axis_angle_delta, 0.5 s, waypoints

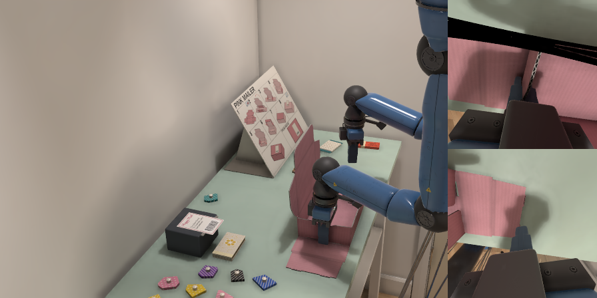R 437 -225 81, 0 0 -100, 54 -84 0, 0. L 361 143 15, 0 0 -100, 21 -98 0, 6. Base. Camera -178 1314 964, 53 -71 -45, -82 -57 -6

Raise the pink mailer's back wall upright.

right position: 0.5 -1.5 -3.5; rotation: -0.07 0.13 -0.99 12.7
left position: 0.1 0.0 -0.8; rotation: -0.16 0.66 0.74 0.4; gripper: 0.0
base: 0.0 0.0 0.0
